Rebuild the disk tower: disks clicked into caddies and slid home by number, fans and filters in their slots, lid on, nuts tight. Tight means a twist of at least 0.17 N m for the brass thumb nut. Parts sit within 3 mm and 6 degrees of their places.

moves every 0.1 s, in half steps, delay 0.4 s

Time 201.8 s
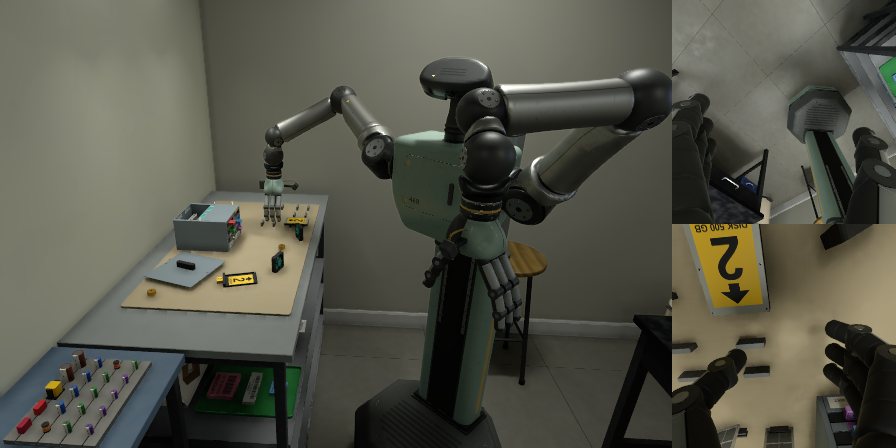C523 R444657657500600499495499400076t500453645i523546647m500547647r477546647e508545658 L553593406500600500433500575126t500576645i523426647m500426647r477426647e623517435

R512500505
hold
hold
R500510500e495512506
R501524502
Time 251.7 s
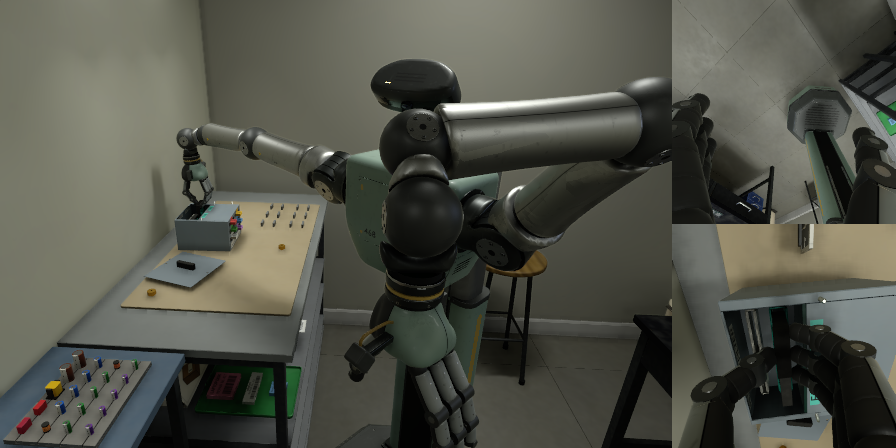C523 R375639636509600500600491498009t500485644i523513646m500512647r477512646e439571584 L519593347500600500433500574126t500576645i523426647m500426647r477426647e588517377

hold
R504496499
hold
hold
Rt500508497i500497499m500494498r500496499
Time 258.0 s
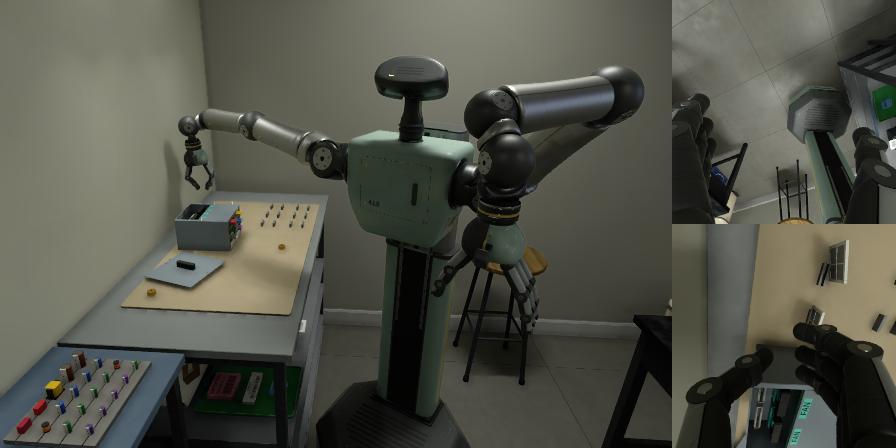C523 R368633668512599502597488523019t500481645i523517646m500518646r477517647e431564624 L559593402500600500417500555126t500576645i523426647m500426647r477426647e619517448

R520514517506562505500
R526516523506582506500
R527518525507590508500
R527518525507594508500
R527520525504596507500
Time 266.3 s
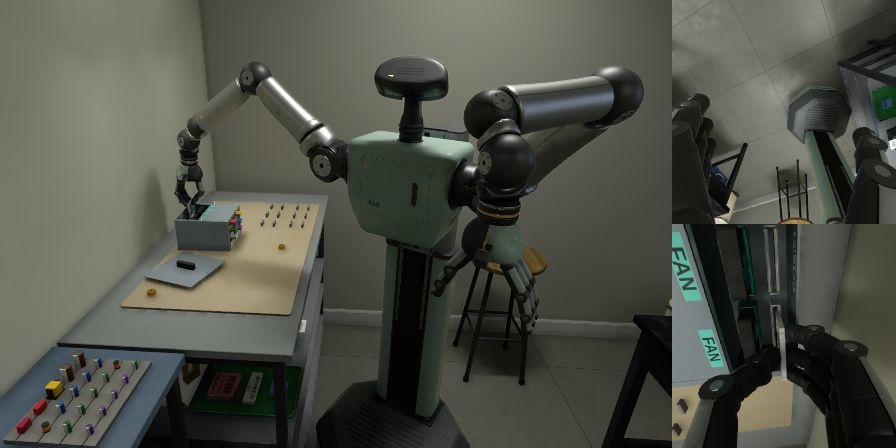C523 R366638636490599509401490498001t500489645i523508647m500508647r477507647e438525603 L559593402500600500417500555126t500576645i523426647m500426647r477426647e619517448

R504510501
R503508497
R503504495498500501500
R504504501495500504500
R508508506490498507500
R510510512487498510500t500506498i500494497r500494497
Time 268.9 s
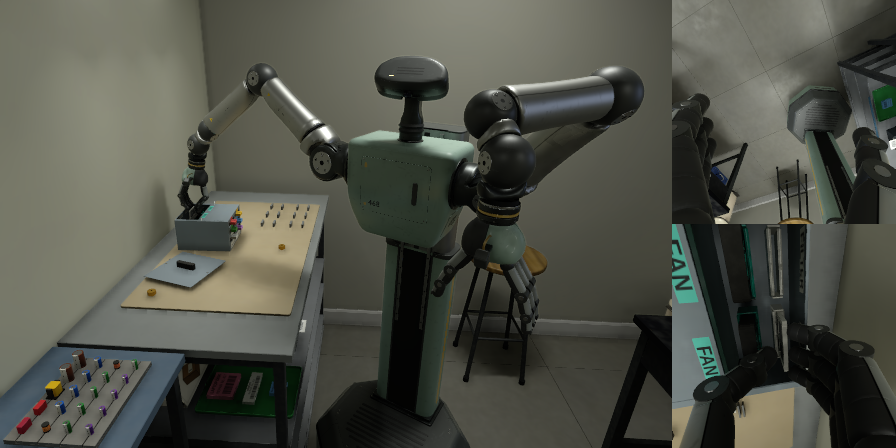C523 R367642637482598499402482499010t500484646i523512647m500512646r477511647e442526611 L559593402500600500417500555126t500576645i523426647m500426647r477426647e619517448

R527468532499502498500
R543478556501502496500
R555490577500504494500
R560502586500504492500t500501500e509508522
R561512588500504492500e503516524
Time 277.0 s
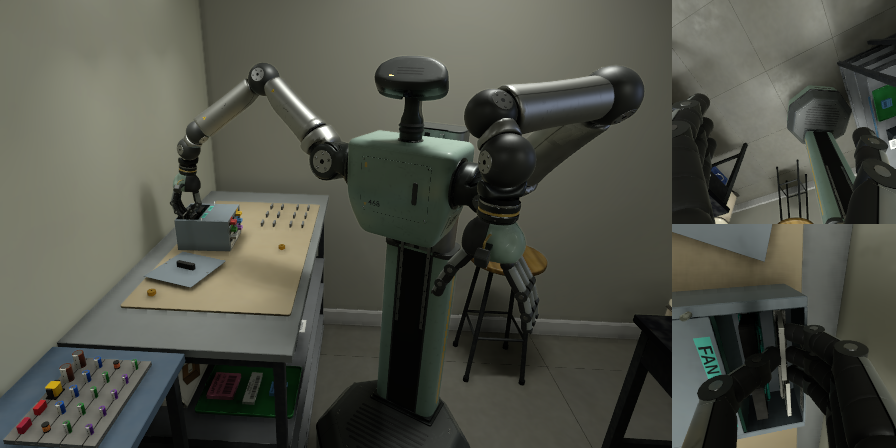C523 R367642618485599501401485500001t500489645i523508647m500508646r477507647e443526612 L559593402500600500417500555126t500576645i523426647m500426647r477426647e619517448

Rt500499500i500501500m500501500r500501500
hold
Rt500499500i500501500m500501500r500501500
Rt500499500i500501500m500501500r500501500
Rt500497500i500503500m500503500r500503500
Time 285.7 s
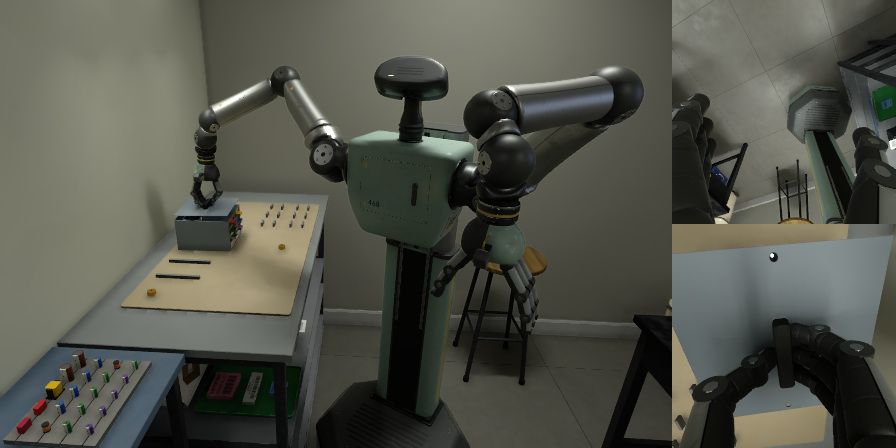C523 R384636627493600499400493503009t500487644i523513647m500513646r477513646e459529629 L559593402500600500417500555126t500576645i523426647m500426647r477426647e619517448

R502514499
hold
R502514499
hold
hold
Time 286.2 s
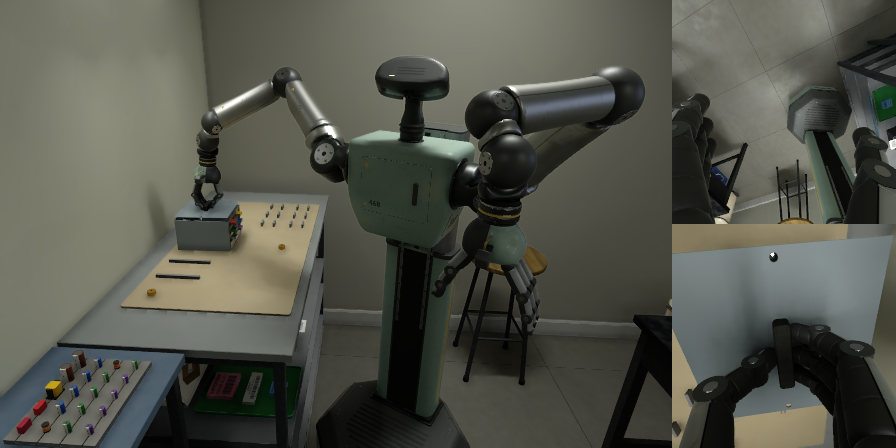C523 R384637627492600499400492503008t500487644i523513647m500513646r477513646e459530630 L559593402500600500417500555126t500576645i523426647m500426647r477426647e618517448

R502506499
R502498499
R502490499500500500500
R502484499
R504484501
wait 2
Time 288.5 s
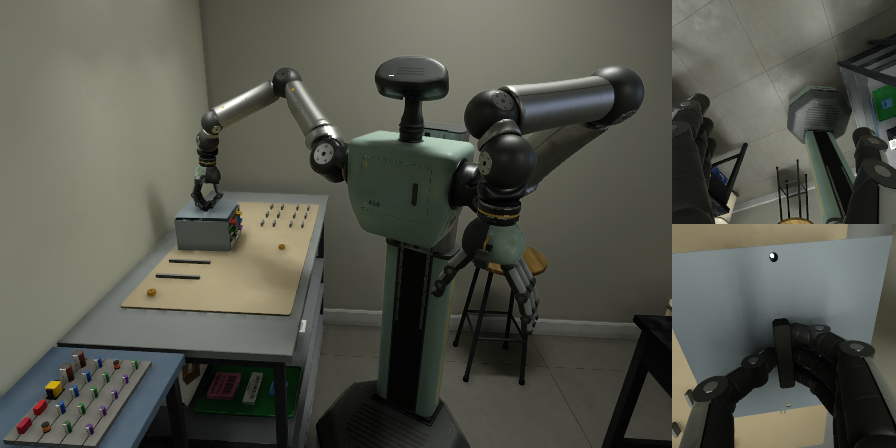C523 R384637626492600499400492503008t500487644i523513647m500513646r477513646e459530630 L559593402500600500417500555126t500576645i523426647m500426647r477426647e619517448

R503496503
R501496502
R501498502
hold
R503500501
R504504501
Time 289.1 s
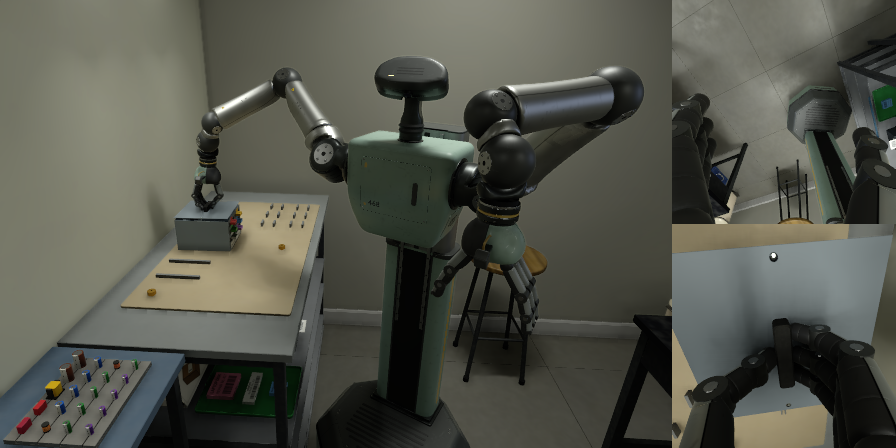C523 R384638626492600499400492503008t500487644i523513647m500513646r477513646e459530631 L559593402500600500417500555126t500576645i523426647m500426647r477426647e619517448

R504506501
R503504501
hold
R503496501501500502500
hold
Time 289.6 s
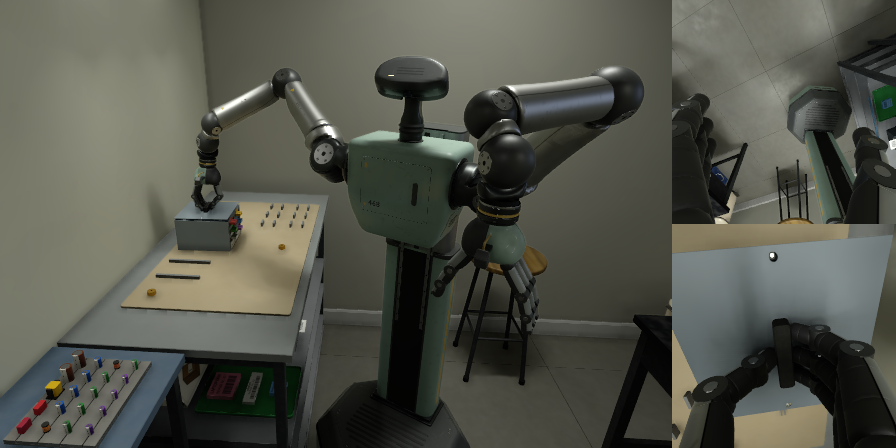C523 R384639626492600499400492503008t500487644i523513647m500513646r477513646e459531631 L559593402500600500417500555126t500576645i523426647m500426647r477426647e619517448

hold
R503498501t500522489i500485494m500485494r500486494
Rt500508497i500495498m500495498r500495498
Rt500499500i500501500m500501500r500501500
hold
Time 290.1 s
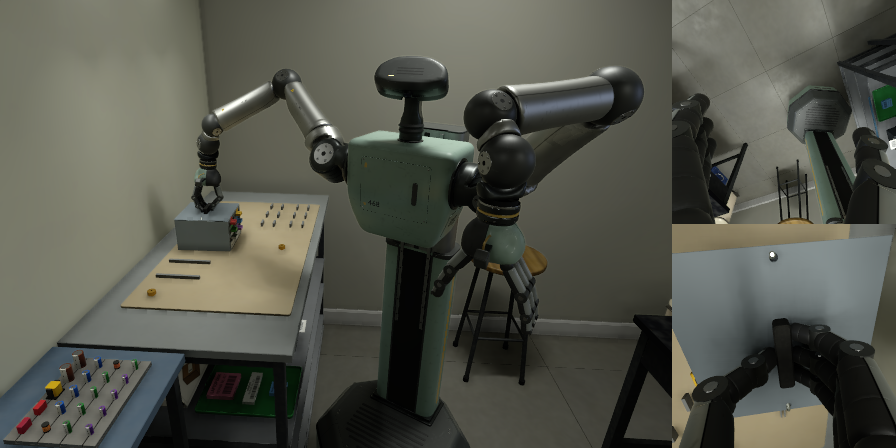C523 R384639626491600499400491503008t500487644i523513647m500513646r477513646e459531631 L559593402500600500417500555126t500576645i523426647m500426647r477426647e619517448

Ri500501500m500501500r500501500
Rt500500499i500501500m500501500r500501500
Rt500498500i500503500m500503500r500503500
Rt500493500i500508500m500507500r500506500
Rt500488500i500510500m500509500r500509500
Rt500487500i500511499m500510500r500510500
Rt500491500
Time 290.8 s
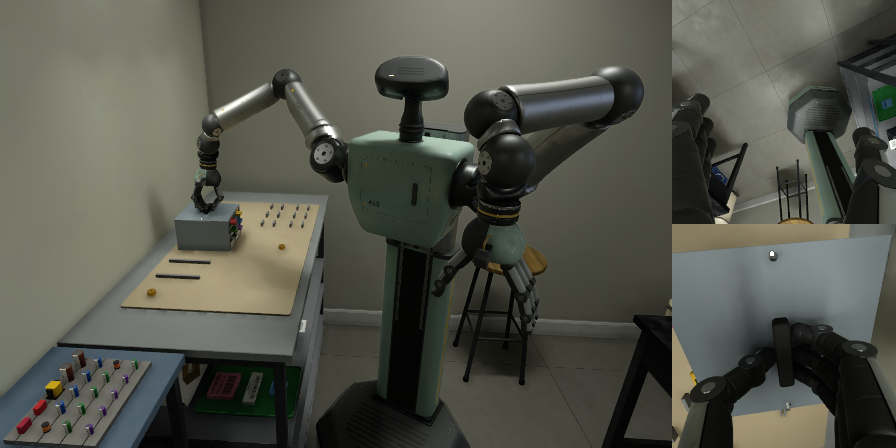C523 R384640627491600499400491503014t500484644i523515647m500515647r477515647e459531631 L559593402500600500417500555126t500576645i523426647m500426647r477426647e619517448

hold
Rr500502500
hold
R503494501
R504476501t500499501
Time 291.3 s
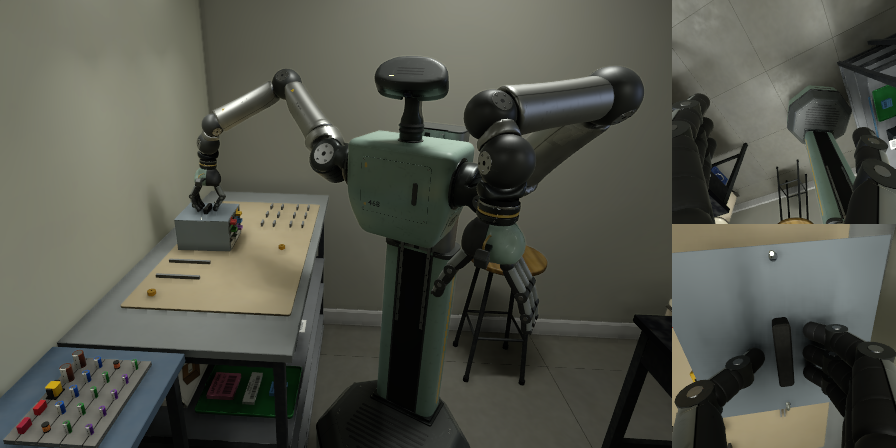C523 R384639627491600499400491503036t500472645i523527646m500526647r477526647e459531631 L559593402500600500417500555126t500576645i523426647m500426647r477426647e618517448

R503456495500496500500
R495450464502476499500
R488454428504452499500t500501500
R482464403506434498500e472466450
R479476391508424498500
R479494385507420496500
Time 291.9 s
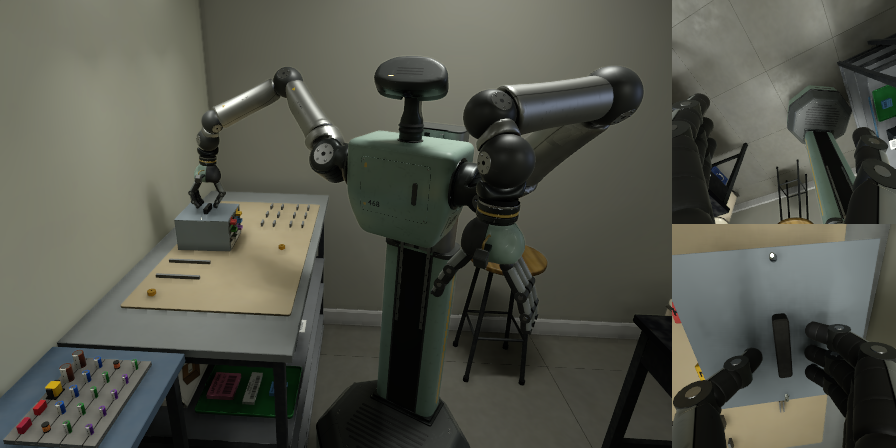C523 R384635626491600499400491502039t500470645i523528646m500527647r477527647e460529630 L559593402500600500417500555126t500576645i523426647m500426647r477426647e618517448

R479512385505418496500
R479528393504420499500
R479542393504420499500e441510439
R481550397503422497500e437516432
R481554397503424497500e438524429
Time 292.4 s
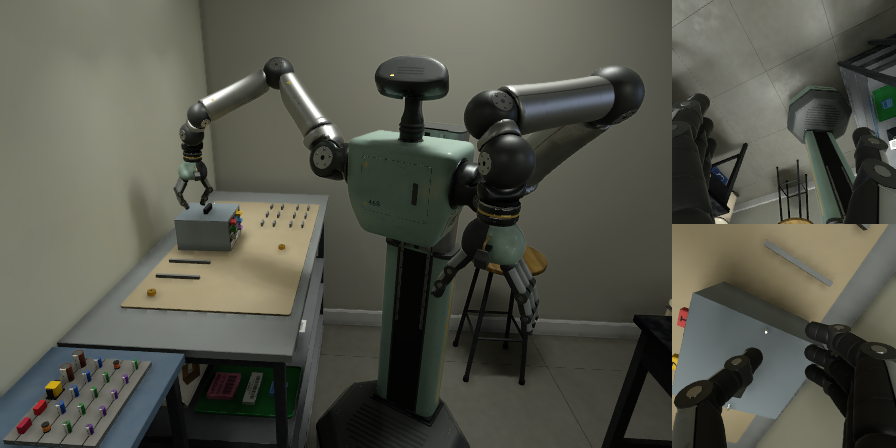C523 R379627600494600500418495443039t500471645i523528646m500527647r477527647e452521617 L559593402500600500417500555126t500576645i523426647m500426647r477426647e618517448

R481556399502424499500e441528426
R482554401502424499500
R482554401501424497500
R484556400501424497500
R484556400501424497500
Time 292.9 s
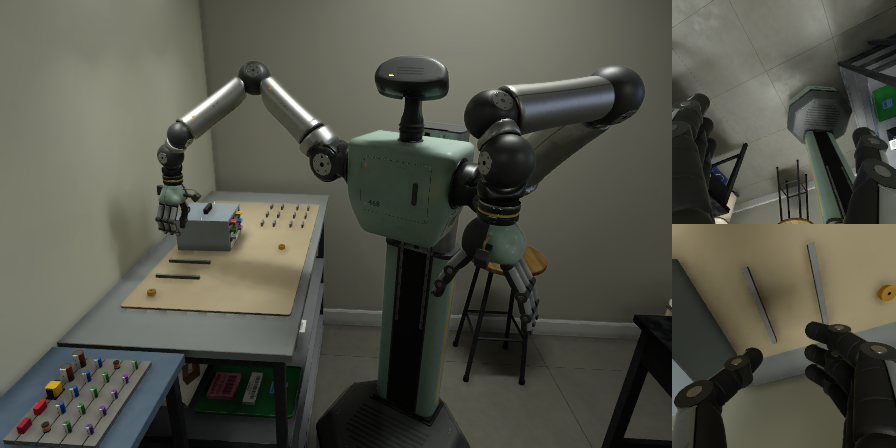C523 R373639571497600500479499402039t500471645i523528646m500527647r477527647e436525599 L559593402500600500417500555126t500576645i523426647m500426647r477426647e619517448

R484552407499428498500
R488542422499440498500
R494530445500456500500e484534448
R496514474498476501500
hold
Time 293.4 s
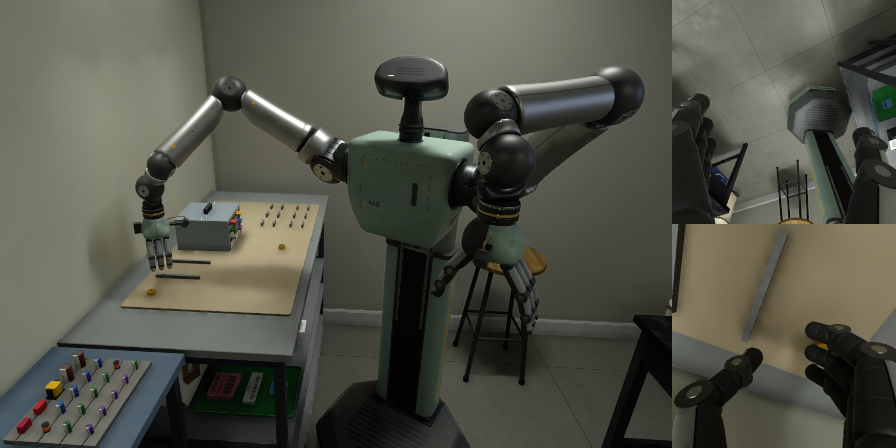C523 R368655544500600501549501413039t500471645i523528646m500527647r477527647e423534574 L559593402500600500417500555126t500576645i523426647m500426647r477426647e619517448

R503496501
hold
hold
hold
R501498502
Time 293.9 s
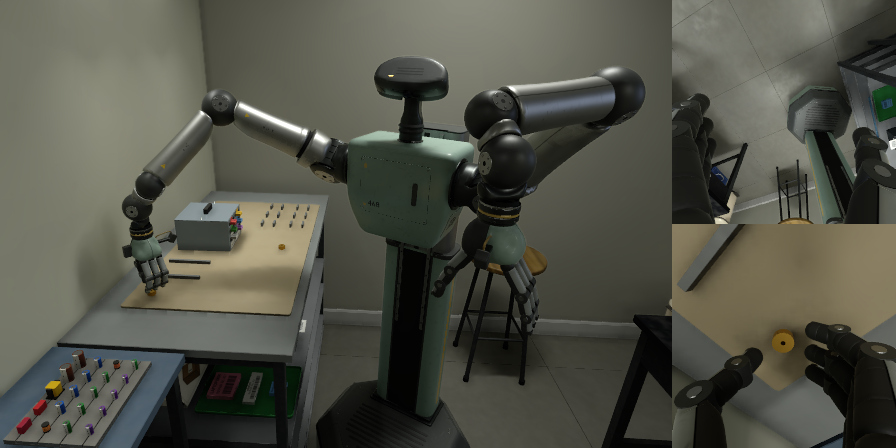C523 R366663531501600500576499435039t500471645i523528646m500527647r477527647e419541563 L559593402500600500417500555126t500576645i523426647m500426647r477426647e619517448

R499498503
hold
hold
hold
R503510501
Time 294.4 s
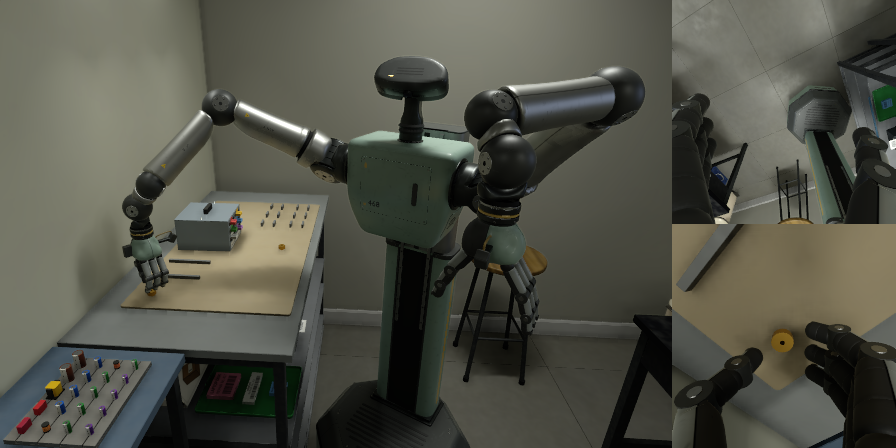C523 R366663531501600500576499435039t500471645i523528646m500527647r477527647e419541563 L559593402500600500417500555126t500576645i523426647m500426647r477426647e619517448

R503524501
R503530501
R503528501
R503516501
hold
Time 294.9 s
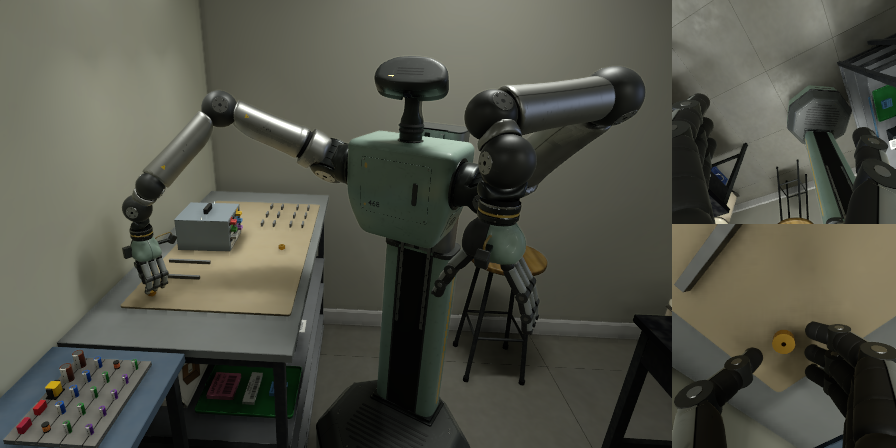C523 R366665531501600500576499434039t500471645i523528646m500527647r477527647e419542563 L559593402500600500417500555126t500576645i523426647m500426647r477426647e619517448

hold
hold
hold
R503498501t500504500i500497500m500496500r500496500
Rt500508500i500494500m500492500r500493500
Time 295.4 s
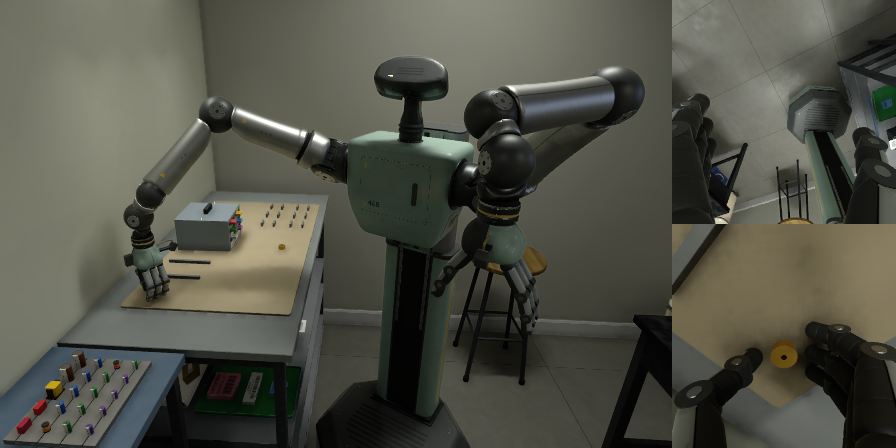C523 R366670531501600500575499434039t500471645i523528646m500527647r477527647e417546562 L559593402500600500417500555126t500576645i523426647m500426647r477426647e619517448

Rt500511500i500490500m500489500r500490500
Rt500508500i500489500m500494500r500493500
Rt500506500i500496501m500494500r500495500
Rt500501500i500495501m500499500r500495500
Rt500503499i500500499m500497499r500499500
Rt500507497i500498499m500495498r500498499
Rt500511496i500497498m500493497r500497498
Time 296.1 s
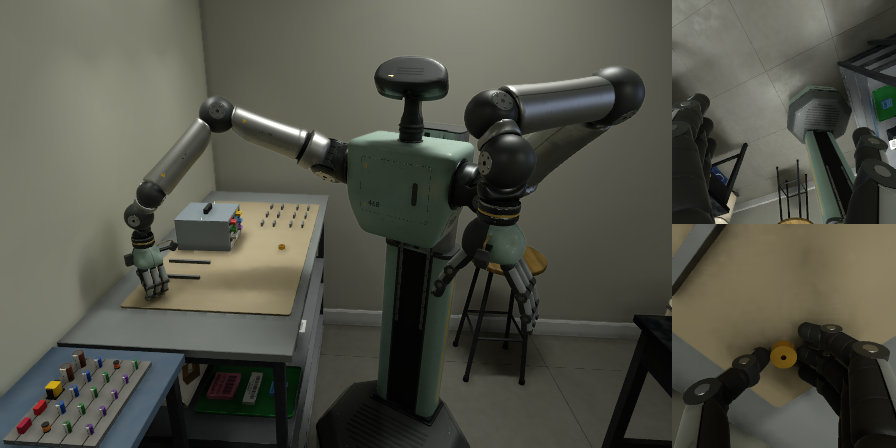C523 R366670531501600500576499434022t500479645i523520646m500519647r477519647e417546562 L559593402500600500417500555126t500576645i523426647m500426647r477426647e619517448

Rt500511496m500492497
R504484505500498500500i500497499m500490497r500497499
R505462511500494500500
R510444532501480502500m500488497
R519436567501460502500i500499500r500499500
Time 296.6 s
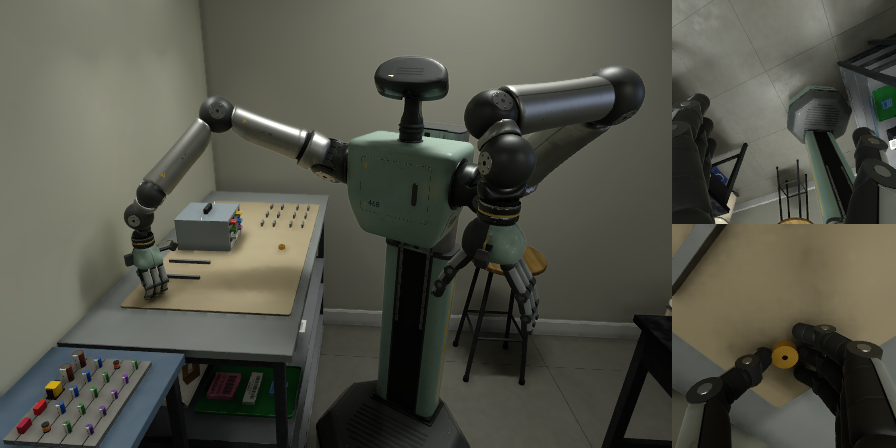C523 R366670531501600500575499434020t500481645i523516646m500519647r477515646e417546562 L559593402500600500417500555126t500576645i523426647m500426647r477426647e619517448

R526436590500444500500i500499500m500487496e532442563
R529434600500438500500e535448573
R529436600502440499500e542450567
R526434599502438499500e546456567
R526436599502438499500e548466573
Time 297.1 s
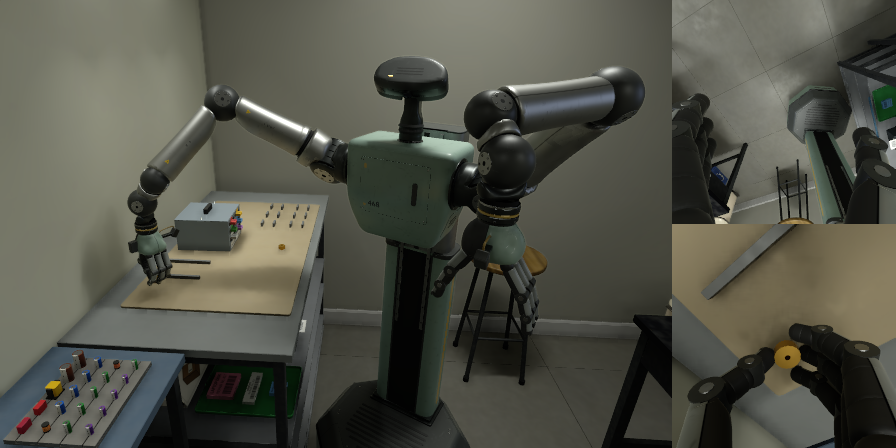C523 R367660539500600500585500448020t500483644i523514645m500521648r477512645e422536568 L559593402500600500417500555126t500576645i523426647m500426647r477426647e619517448

R529436600502438499500e551472576
R530440604502436499500e552476572
R531448608502436499500e552482567
R532462609502436499500e549492564
R531478612502436499500e544496553
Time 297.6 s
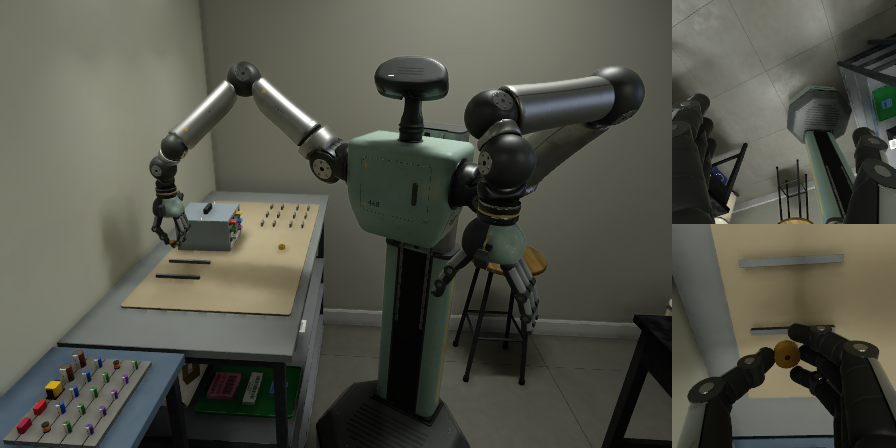C523 R374643565500600500600500503019t500483644i523513645m500521648r477512645e434523590 L559593402500600500417500555126t500576645i523426647m500426647r477426647e619517448

R527490601502444499500e535498539
R522494577502458499500e524496522
R515496548502472499500e513494507
Re504496499
R503498503500498500500
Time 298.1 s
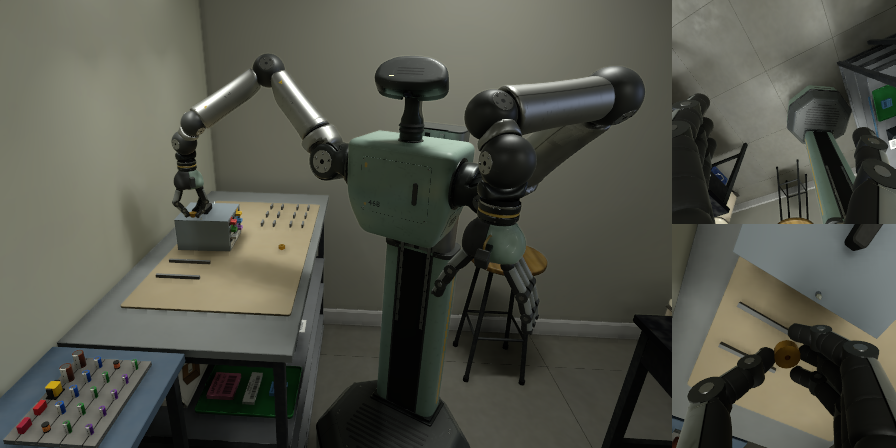C523 R382631595500600500581500559019t500483644i523513645m500521648r477512645e449519609 L559593402500600500417500555126t500576645i523426647m500426647r477426647e619517448

hold
hold
R497512499t500507498i500499500m500486495r500499500
R493526498
R494526500
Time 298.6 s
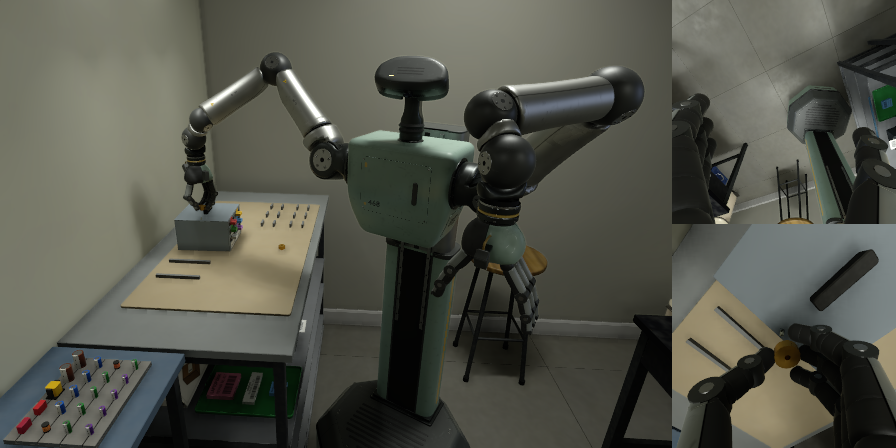C523 R385631606501600500566499575019t500483644i523513645m500521648r477512645e452518613 L559593402500600500417500555126t500576645i523426647m500426647r477426647e618517448

R498520501
R503512501
R506506500
R504504501
R503504501
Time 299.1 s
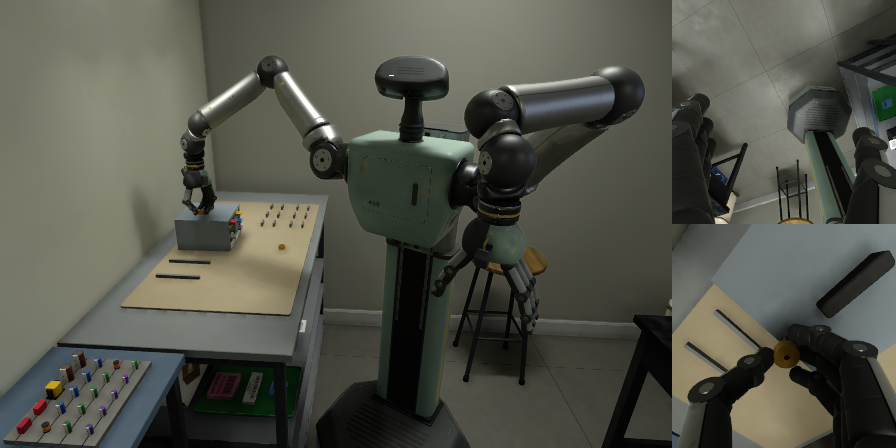C523 R383635606501600500566500575019t500483644i523512645m500520647r477511645e449521613 L559593402500600500417500555126t500576645i523426647m500426647r477426647e619517448

hold
R502500499
hold
hold
R503496501
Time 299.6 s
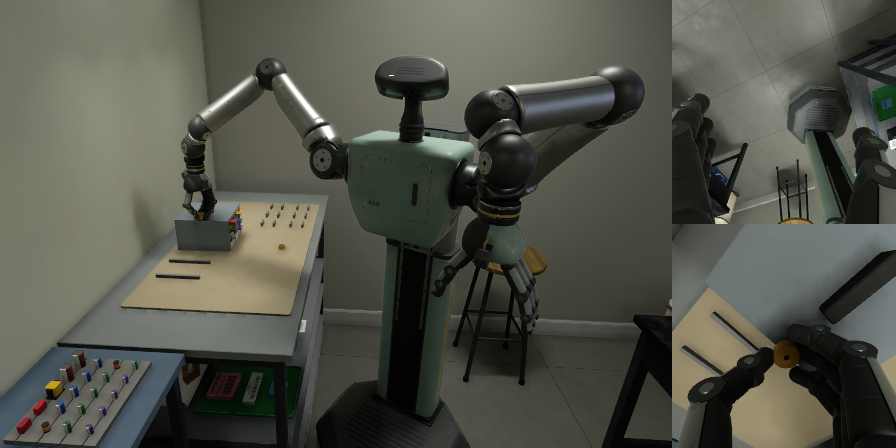C523 R383638606501600500566500575019t500483645i523512645m500520647r477511645e448522614 L559593402500600500417500555126t500576645i523426647m500426647r477426647e619517448

hold
R503498501
R502502499500504500500
R503504501500530500500
R503500501500572500500
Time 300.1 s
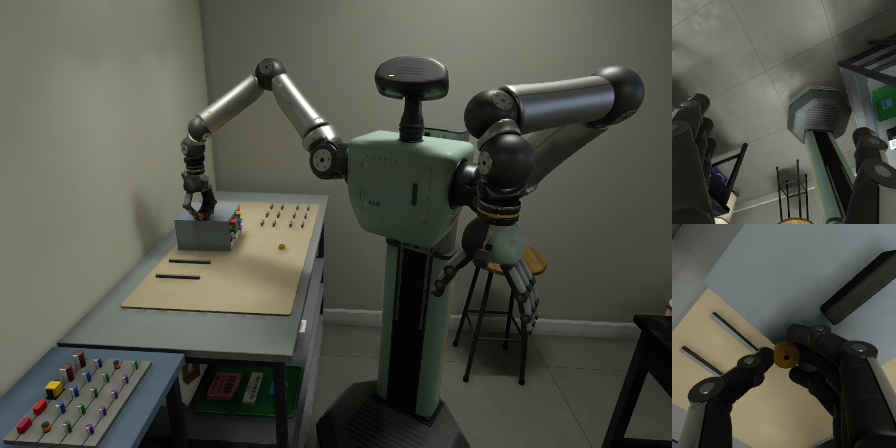C523 R383638606501600500566499575019t500483645i523512645m500520647r477511645e448522614 L559593402500600500417500555126t500576645i523426647m500426647r477426647e619517448

R503498501498600501500
R503500503498610501500
R503498503500588500500
R503498501500542500500
hold
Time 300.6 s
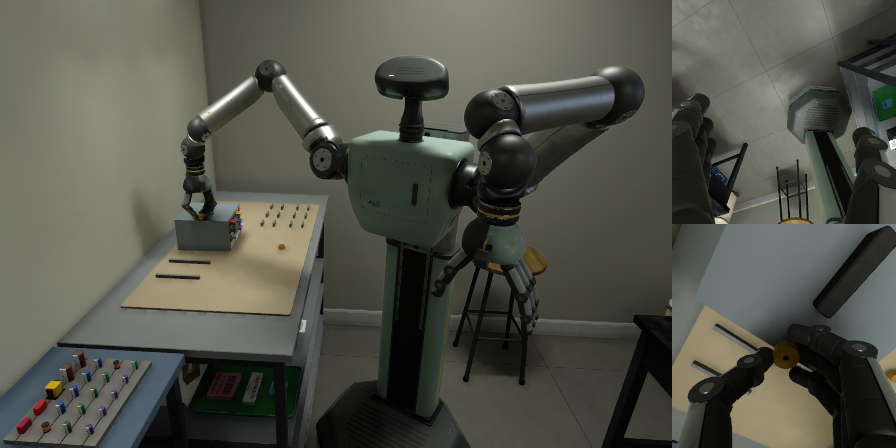C523 R383639606501600500583499555019t500482645i523512645m500519647r477511645e448524616 L559593402500600500417500555126t500576645i523426647m500426647r477426647e619517448

hold
hold
hold
hold
hold
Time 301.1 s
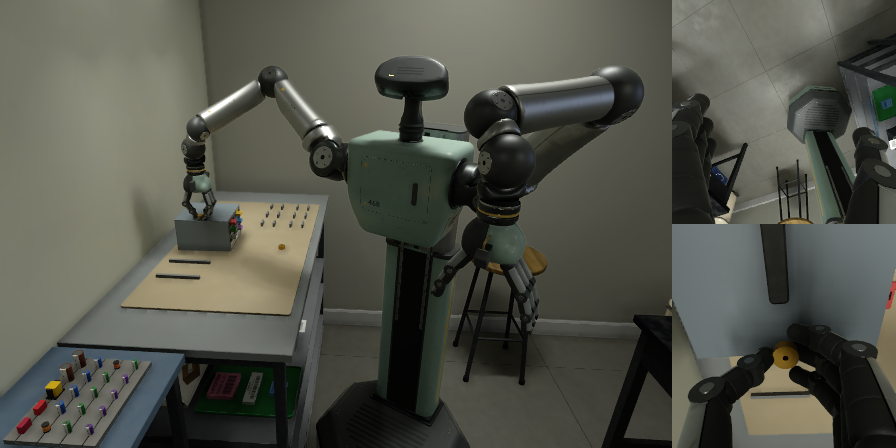C523 R383639606501600499600499498018t500483645i523512645m500519647r477511645e449528621 L559593402500600500417500555126t500576645i523426647m500426647r477426647e619517448

R504500501
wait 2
R503496501t500507498m500491497
Rt500502499m500497499
R506496500t500499500m500501500
R516494503i500501500r500501500
R527496519t500499500i500502500m500501500r500502500
R537498530m500502500
R548498521t500502499i500504500m500504500r500504500
R552498499t500500498i500507501m500505500r500508501
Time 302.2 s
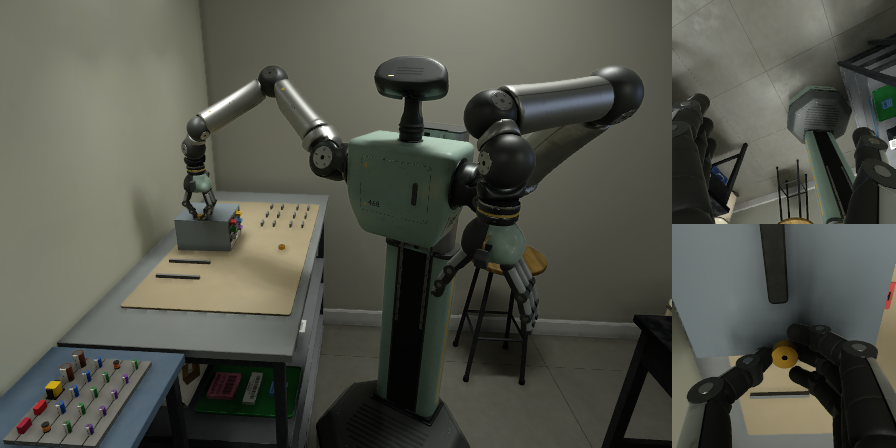C523 R384639606501600499600499499021t500480645i523512645m500519647r477511645e449528621 L559593402500600500417500555126t500576645i523426647m500426647r477426647e619517448

R538498474500498500500i500508501m500503500r500509501
R518498457i500507501m500501500
R493500456r500505501
R471502467t500497501
R460500492t500496501
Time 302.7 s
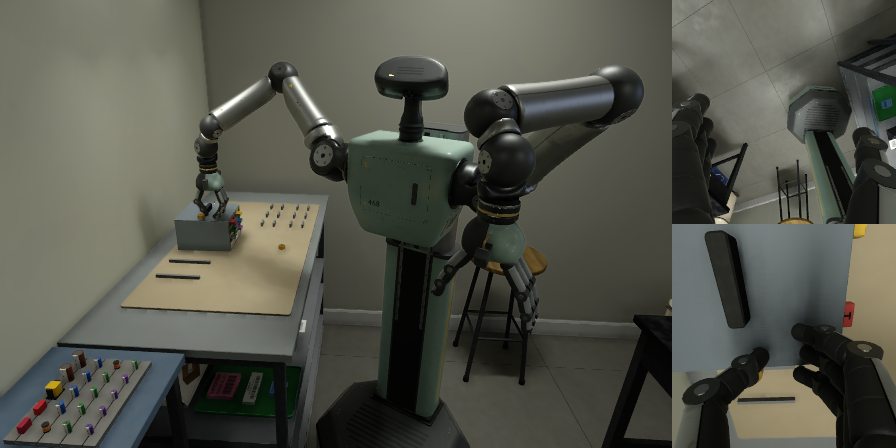C523 R394639609500600499600500498028t500477645i523517645m500523647r477517645e457525625 L559593402500600500417500555126t500576645i523426647m500426647r477426647e619517448

R459498517
R476498539t500495501
R497498551
R524498543
R542498527t500502500
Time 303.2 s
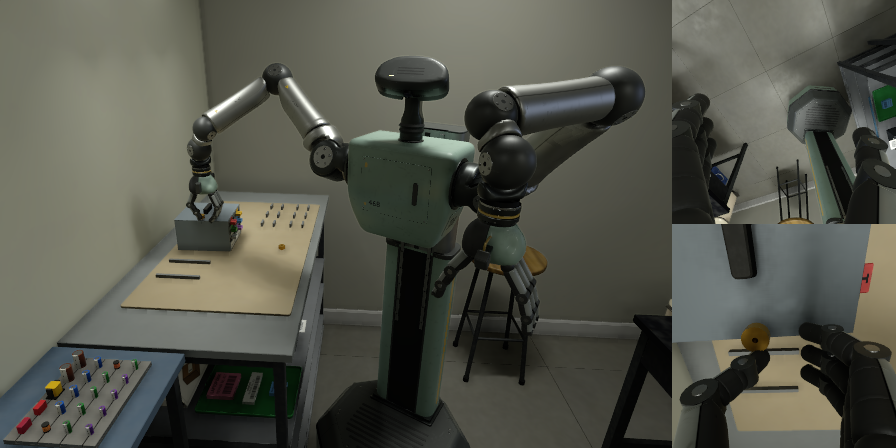C523 R388639601501600499600499500029t500477644i523522646m500524647r477523646e452526622 L559593402500600500417500555126t500576645i523426647m500426647r477426647e619517448

R546498500t500503500
R540498475t500504499
R518498457t500505499
R493498450
R468500466
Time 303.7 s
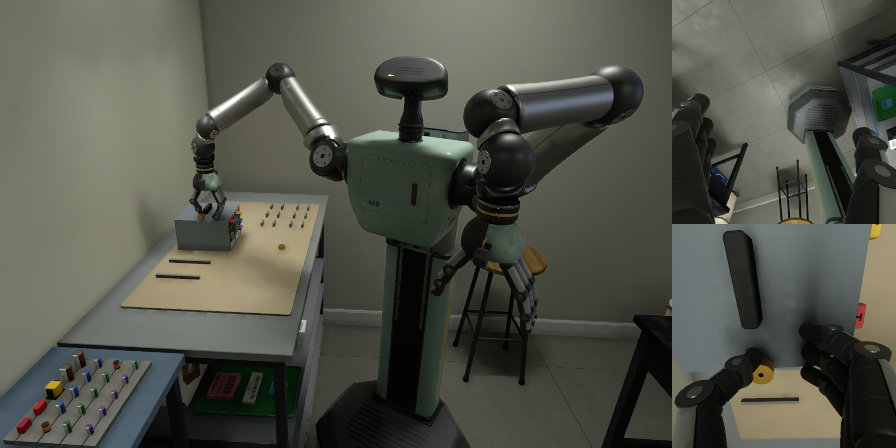C523 R391639611500600499600500499035t500471645i523522646m500524647r477523646e455526624 L559593402500600500417500555126t500576645i523426647m500426647r477426647e619517448

R455502489
R455500516t500497501
R463498535t500496502
R478498532t500496501
R496498514
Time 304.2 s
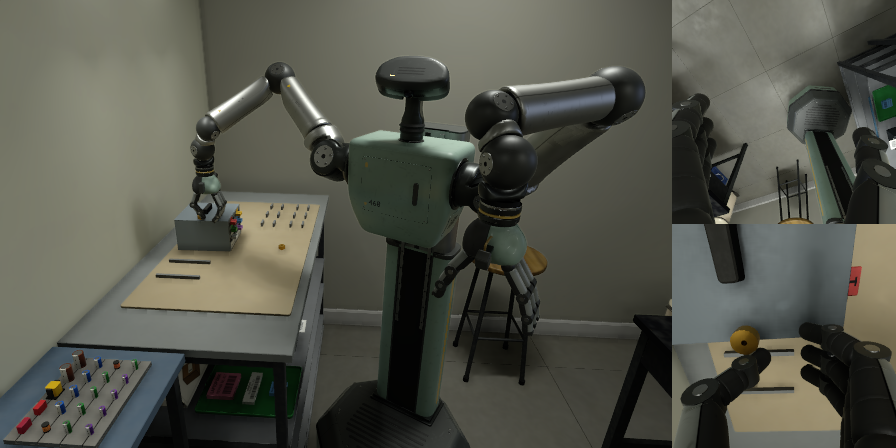C523 R391639601501600500600499499027t500479644i523522646m500524647r477523646e454526623 L559593401500600500417500555126t500576645i523426647m500426647r477426647e618517448

Rt500499500
hold
R502498499t500501500
hold
R504498501
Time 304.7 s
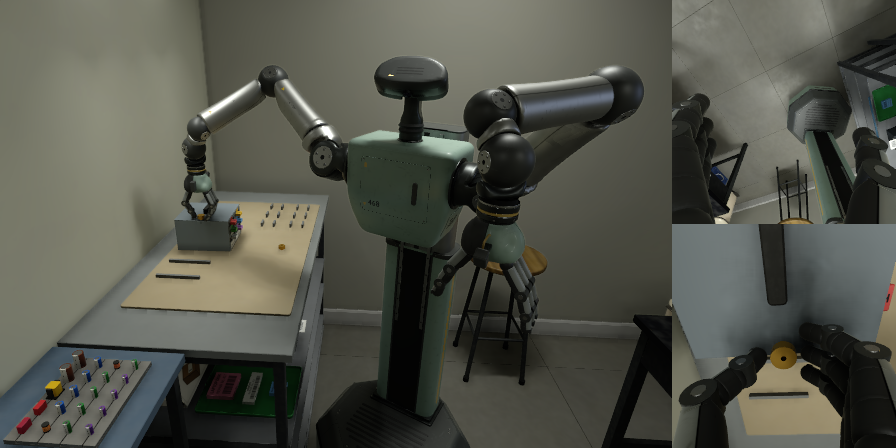C523 R384639606501600499600499499031t500475645i523522646m500524647r477523646e449528621 L559593402500600500417500555126t500576645i523426647m500426647r477426647e619517448

R509498501
R518498509
R527498525
R538498528
R548498512
R546498488t500504499
